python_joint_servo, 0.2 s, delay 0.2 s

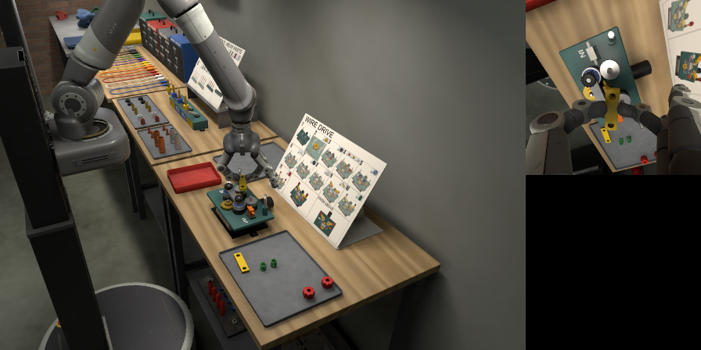R joints 21 29 -6 121 -3 34 -16, 472 -199 155, 1 -1 -100, 92 -40 1, 14, tips 0 -21 159, 30 102 174, 0 16 160, -30 99 175. Torso joints 867. Base. Camera -6 -1231 863, 40 75 -52, 89 -47 1
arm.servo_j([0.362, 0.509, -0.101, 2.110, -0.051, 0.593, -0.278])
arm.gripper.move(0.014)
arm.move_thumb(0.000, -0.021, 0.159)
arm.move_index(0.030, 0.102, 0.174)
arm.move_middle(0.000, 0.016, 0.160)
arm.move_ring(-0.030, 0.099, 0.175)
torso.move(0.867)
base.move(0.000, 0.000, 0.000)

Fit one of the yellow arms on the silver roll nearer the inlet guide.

arm.servo_j([0.170, 0.503, -0.110, 2.114, -0.057, 0.607, -0.081])
arm.gripper.move(0.000)
arm.move_thumb(0.000, -0.010, 0.153)
arm.move_index(0.030, 0.109, 0.169)
arm.move_middle(0.000, -0.001, 0.151)
arm.move_ring(-0.030, 0.098, 0.175)
